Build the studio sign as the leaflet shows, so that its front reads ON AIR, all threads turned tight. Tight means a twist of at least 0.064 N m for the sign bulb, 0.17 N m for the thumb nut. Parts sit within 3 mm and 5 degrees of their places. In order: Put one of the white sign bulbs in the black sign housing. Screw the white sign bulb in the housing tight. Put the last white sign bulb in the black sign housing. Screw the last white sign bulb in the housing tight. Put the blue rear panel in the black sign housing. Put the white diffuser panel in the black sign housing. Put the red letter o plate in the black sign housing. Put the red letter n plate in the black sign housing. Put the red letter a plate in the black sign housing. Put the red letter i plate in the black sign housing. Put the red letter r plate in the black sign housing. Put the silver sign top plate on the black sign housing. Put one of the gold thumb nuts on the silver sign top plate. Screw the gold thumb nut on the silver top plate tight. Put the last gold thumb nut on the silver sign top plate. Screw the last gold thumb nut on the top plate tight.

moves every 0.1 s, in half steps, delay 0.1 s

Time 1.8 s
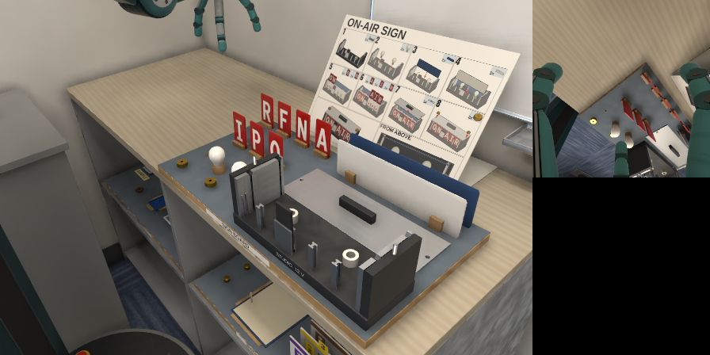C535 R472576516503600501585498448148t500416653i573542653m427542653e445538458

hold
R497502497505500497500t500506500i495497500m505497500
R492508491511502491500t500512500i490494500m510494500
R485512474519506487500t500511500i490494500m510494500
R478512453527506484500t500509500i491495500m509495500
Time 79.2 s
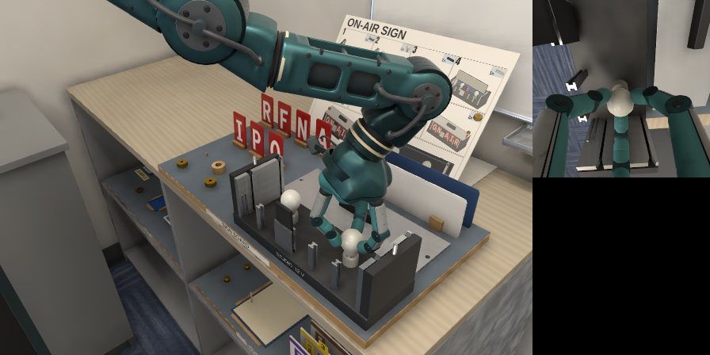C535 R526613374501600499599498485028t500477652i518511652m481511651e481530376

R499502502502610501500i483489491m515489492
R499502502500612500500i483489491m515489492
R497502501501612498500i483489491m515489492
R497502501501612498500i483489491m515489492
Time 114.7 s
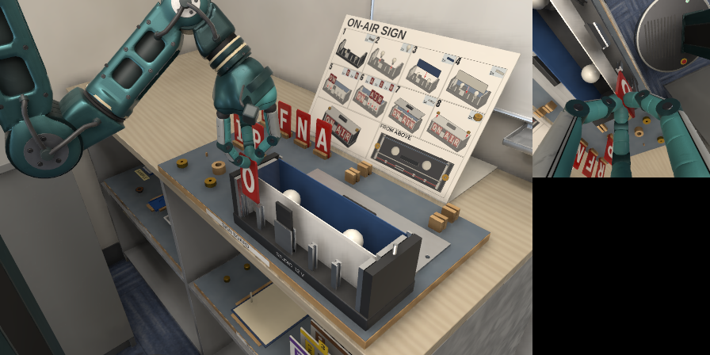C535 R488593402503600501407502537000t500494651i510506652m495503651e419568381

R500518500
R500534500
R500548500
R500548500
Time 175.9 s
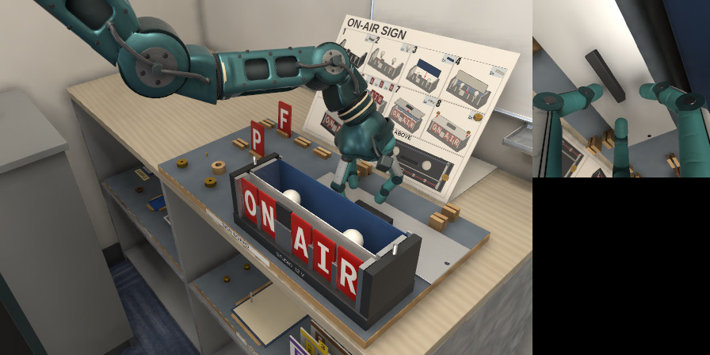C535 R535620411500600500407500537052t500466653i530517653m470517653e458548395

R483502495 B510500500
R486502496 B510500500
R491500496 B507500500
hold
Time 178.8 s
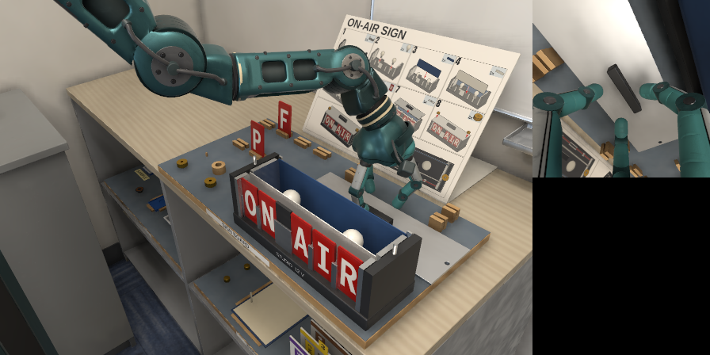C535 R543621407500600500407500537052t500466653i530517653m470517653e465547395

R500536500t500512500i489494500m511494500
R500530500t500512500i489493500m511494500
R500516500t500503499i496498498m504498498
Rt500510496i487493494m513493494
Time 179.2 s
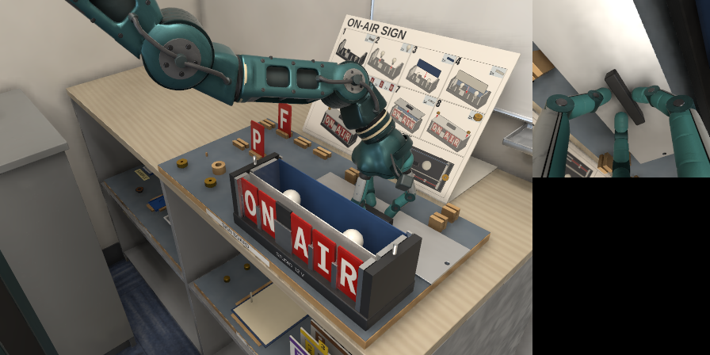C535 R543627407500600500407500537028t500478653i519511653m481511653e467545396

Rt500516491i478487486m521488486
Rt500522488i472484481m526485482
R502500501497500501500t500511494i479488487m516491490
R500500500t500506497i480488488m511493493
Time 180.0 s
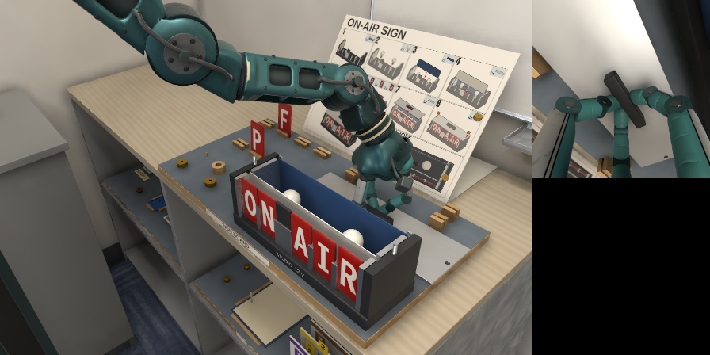C535 R543628407500600499407500537009t500491647i518510652m492505647e469544396

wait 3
R500480500
R500460500
R502436501t500507496i476486485m513493491
R500418500t500509495i474485483m515491489
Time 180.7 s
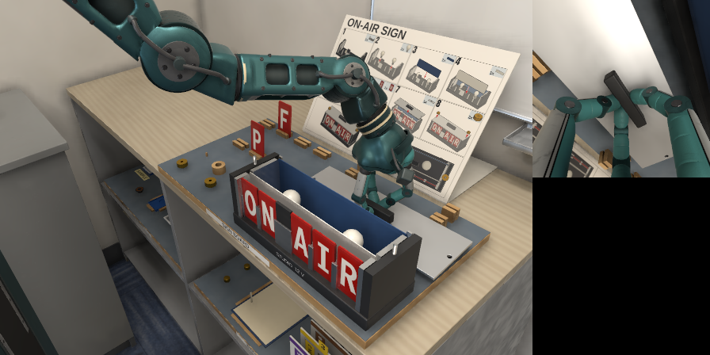C535 R543621407500600499407500537009t500491647i518510652m492505647e465547395

R500412500t500511493i471483480m518490487
R498414499
R491416492
R477420483
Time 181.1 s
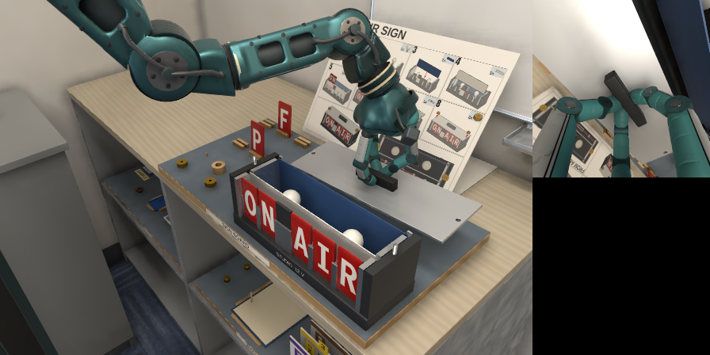C535 R542603406500600499407500537008t500492646i518510652m493504647e462549394

R455434469
R434448456
R423464447
R421476446
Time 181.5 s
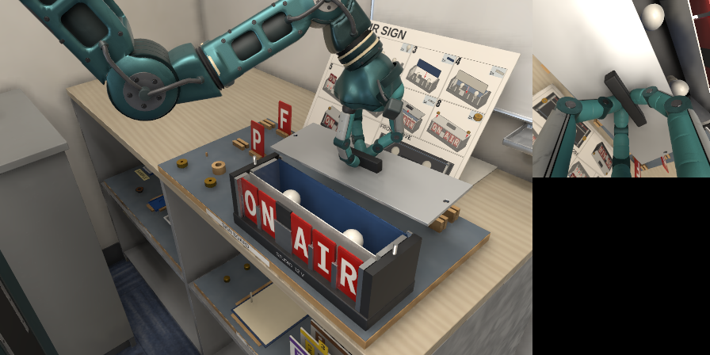C535 R529592398500600500407500537008t500492646i518510652m493504647e452555389

R428488451498500504500
R438498457498500505500
R456508470496500505500
R476514481496500505500
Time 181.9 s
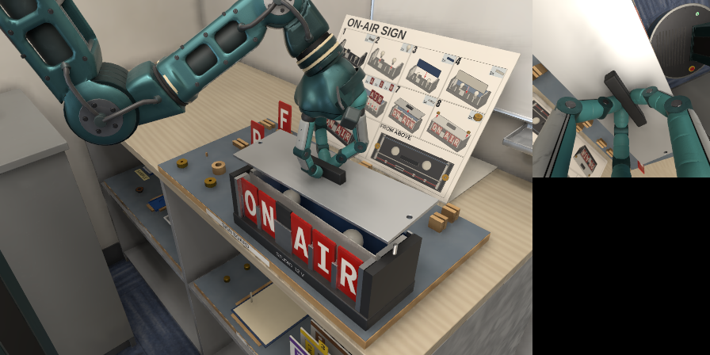C535 R516591389498600498407499536008t500493646i518510652m493504647e441559385

R491510492
hold
hold
hold
hold
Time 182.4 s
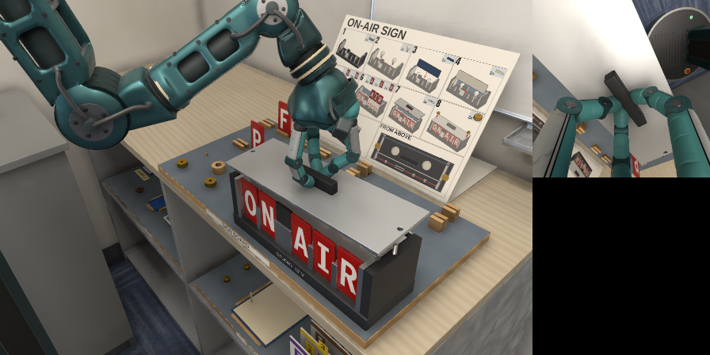C535 R514593388497600497407498536008t500493646i518510652m493504647e440560385

R497496501
hold
R498496499
hold
R498496499
hold
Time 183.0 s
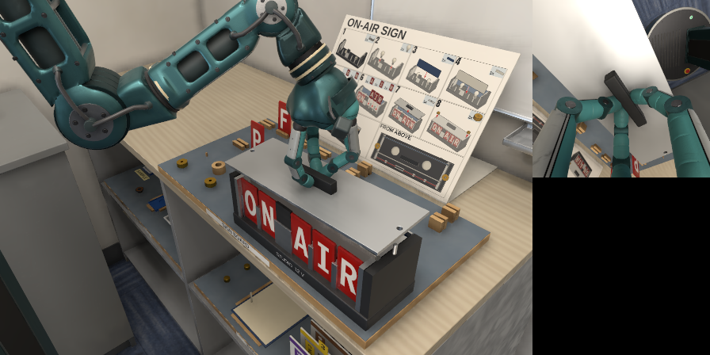C535 R514593388497600497407498536008t500493646i518510652m493504647e439560385

hold
R500502500501502503500
R501506498500502504500
R501506498502502505500
R501506498502504505500
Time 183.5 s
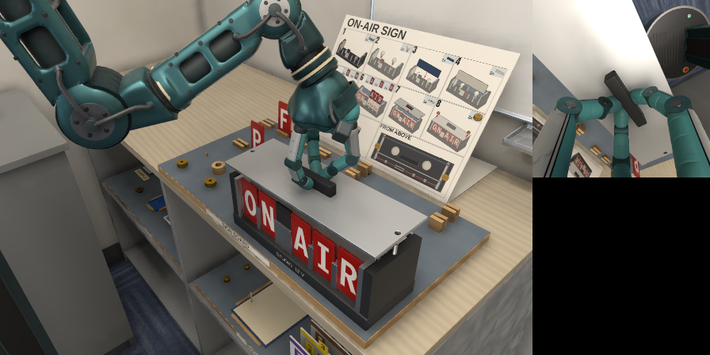C535 R514594388494600498407495538008t500493646i518510652m493504647e440559385

R500508500
R500510500
R498510499499500502500
R498506499
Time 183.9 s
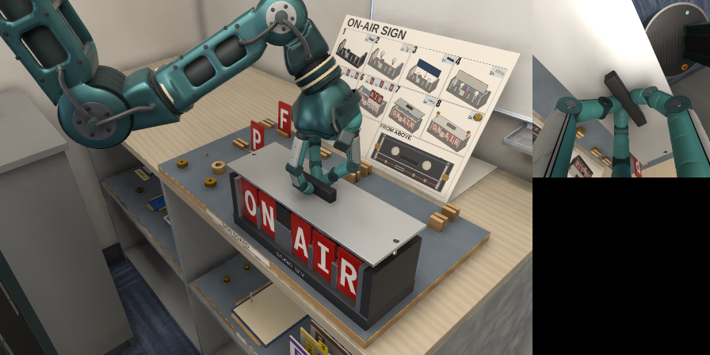C535 R514597388492600499408493539008t500493646i518510652m493504647e441559385

R500502500
hold
hold
hold
R498502499
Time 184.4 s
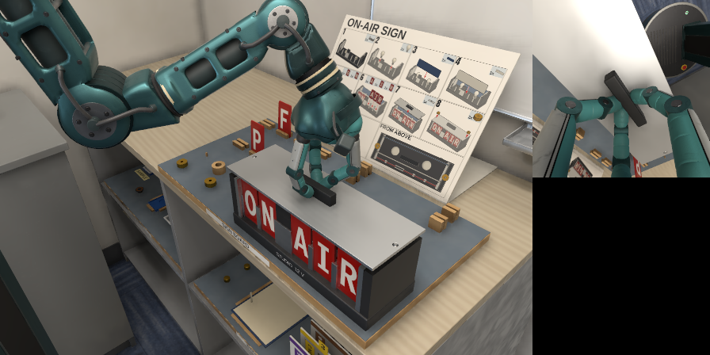C535 R514598388492600499408493539008t500493646i518510652m493504647e441559385

R498508499
R500510500
R500508500
hold
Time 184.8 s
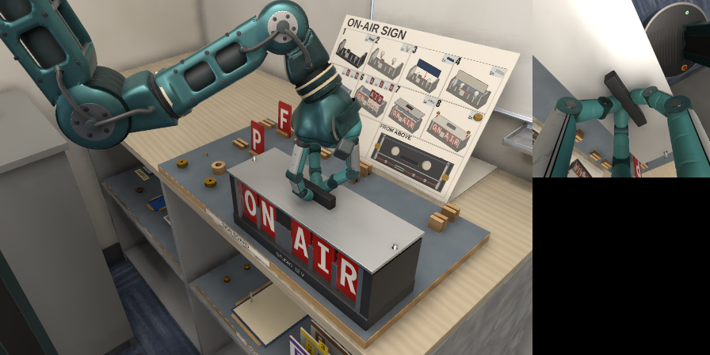C535 R514600387492600499408493539008t500493646i518510652m493504647e440559385

hold
hold
R499500502t500506496i474485483m513492490
Rt500492502i489493493m499500499
Rt500479505i507504499m482510504
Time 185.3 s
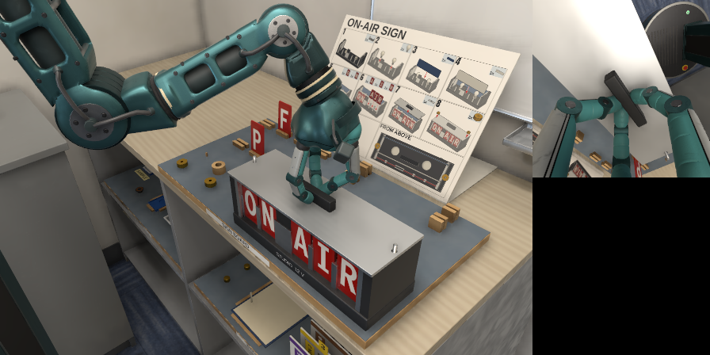C535 R514600388492600499408493539009t500492646i518511652m493504647e440560385

Rt500473506i513508500m476514505
Rt500475504i515509501m474515505
Rt500486502i510506501m486508502
Rt500491502i504502501m496503501
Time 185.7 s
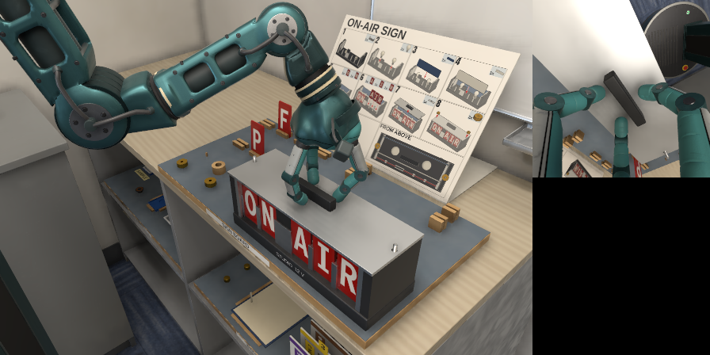C535 R514600388492600499408493539056t500465652i531518652m468519652e440559385

Rt500494501
R497494501501500498500t500495501
R491478505502500495500
R475468522503496484500t500501500
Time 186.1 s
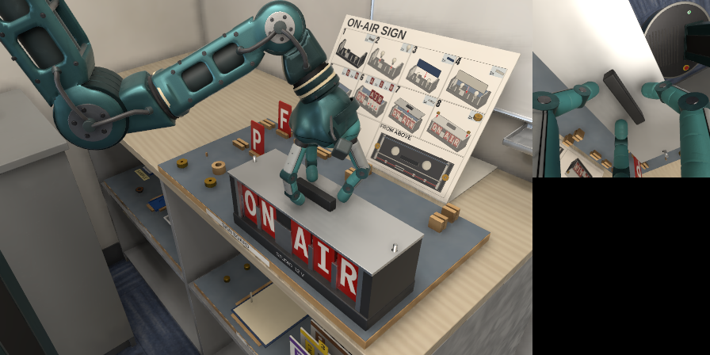C535 R514598388495600499408495539060t500460653i532518653m468518653e439560384

R447472547504488471500t500504500
R426482564506480466500
R418490573507470464500
R419496576506460472500
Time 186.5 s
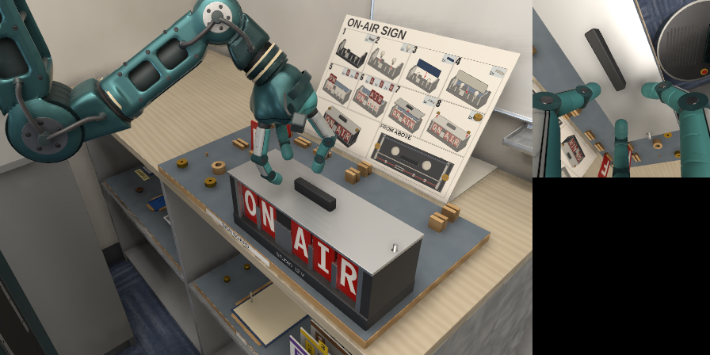C535 R501593401518598504405517525057t500463653i532518653m468518653e416563380

R421502575502452486500
R425510576500446496500
R427516577497444501500
R428524575496444500500
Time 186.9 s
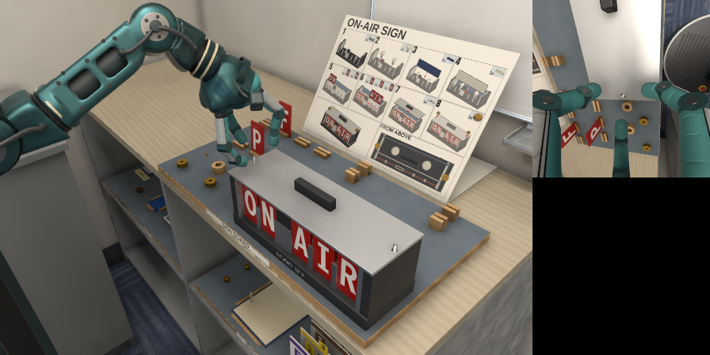C535 R484594418522597511403523488057t500463653i532518653m468518653e404561371

R426532574498444499500
R427544571494448504500
R435554570487452514500
R449568561481460522500
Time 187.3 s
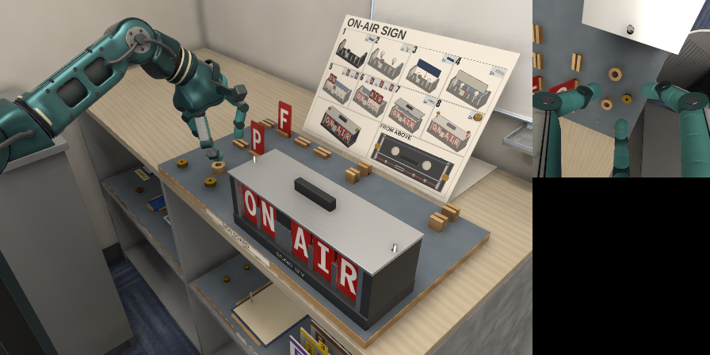C535 R471602431517598513413521456057t500463653i532518653m468518653e404560365

R464578547478472525500
R477574533480482522500
R490556518484490517500
R496534505489496510500
